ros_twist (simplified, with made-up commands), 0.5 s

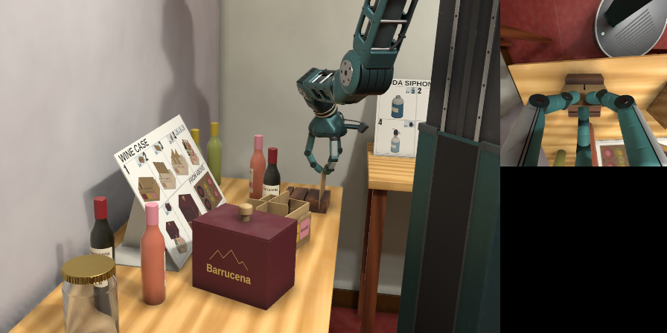R -36 -419 109, 0 1 -100, 93 36 0, 11, tips 0 -16 150, 11 7 149, -11 6 150. Base. Camera 760 811 537, -41 -87 -28, -91 42 2

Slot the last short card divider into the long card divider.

twist: {linear: {x: 0.000, y: 0.000, z: 0.000}, angular: {x: 0.00, y: 0.00, z: 0.00}}
gripper: {position: 0.016}
thumb: {thumb_x: 0.000, thumb_y: 0.002, thumb_z: 0.004}
index: {index_x: 0.002, index_y: 0.002, index_z: 0.006}
middle: {middle_x: -0.003, middle_y: 0.002, middle_z: 0.005}
cmd_vel: {linear: {x: 0.000, y: 0.000}, angular: {z: 0.000}}
